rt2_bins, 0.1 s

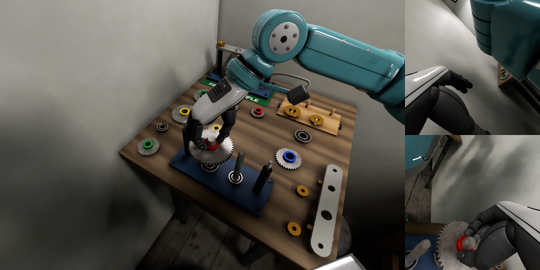R 416 -107 117, 0 0 -100, -4 100 0, 22, tips 16 27 124, 24 65 125, 6 63 125. L 151 360 206, 42 -23 -88, -77 42 -48, 96, tips 15 12 123, 21 -106 124, 4 -106 125. Base. Head -16 50. Camera 178 -21 432, 62 -18 -76, -27 -96 0

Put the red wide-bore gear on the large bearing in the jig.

0 128 128 115 128 128 128 235 128 128 128 128 128 128 128 128 128 128 128 128 128 128 128 0 128 128 128 128 128 128 128 128 128 128 128 128 128 128
